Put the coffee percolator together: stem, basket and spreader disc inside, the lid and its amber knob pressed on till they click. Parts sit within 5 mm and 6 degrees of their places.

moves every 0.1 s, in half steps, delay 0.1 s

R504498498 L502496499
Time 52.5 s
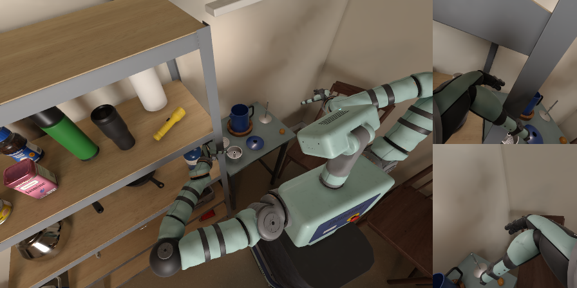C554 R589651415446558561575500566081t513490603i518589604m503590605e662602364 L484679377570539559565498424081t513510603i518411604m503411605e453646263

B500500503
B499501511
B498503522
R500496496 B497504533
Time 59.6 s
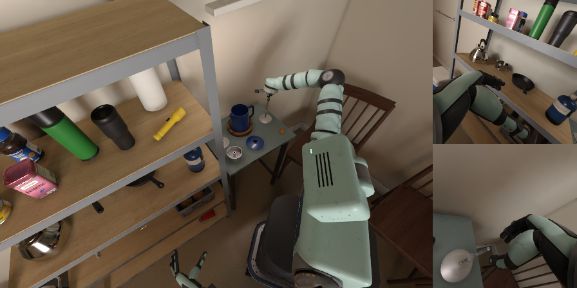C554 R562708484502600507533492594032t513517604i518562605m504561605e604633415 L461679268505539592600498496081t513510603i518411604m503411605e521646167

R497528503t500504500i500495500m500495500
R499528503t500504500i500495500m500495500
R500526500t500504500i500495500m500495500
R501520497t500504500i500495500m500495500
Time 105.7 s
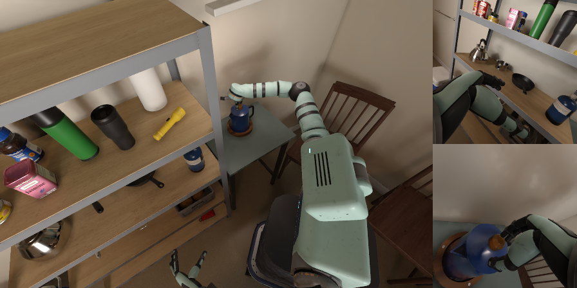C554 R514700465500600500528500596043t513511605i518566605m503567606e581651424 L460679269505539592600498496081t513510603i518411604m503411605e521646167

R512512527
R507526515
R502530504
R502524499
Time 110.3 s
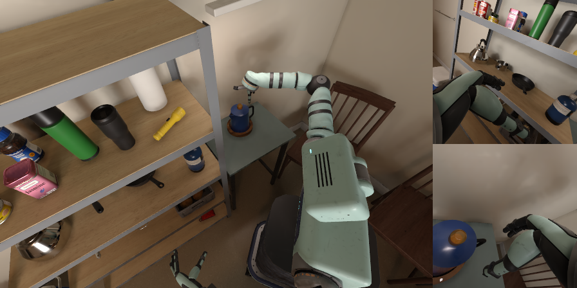C554 R531686465500600500528500596070t513498604i518580606m503581605e597641421 L461679269505539592600498496081t513510603i518411604m503411605e521646167

hold
hold
hold
hold
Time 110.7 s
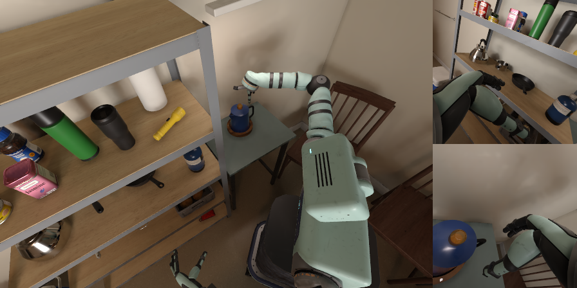C554 R531686465500600500528500596070t513498604i518580606m503581605e597641421 L461679269505539592600498496081t513510603i518411604m503411605e521646167

done
